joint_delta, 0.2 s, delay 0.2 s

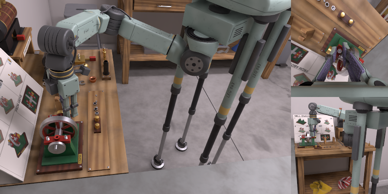R joints 61 103 -76 95 -76 102 -144, 725 -105 115, 0 0 -100, -2 100 0, 16. Torso joints 591. Base. Camera 955 425 666, -56 -51 -65, -73 68 9

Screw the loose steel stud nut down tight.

R497488510498491511345494 B500500500
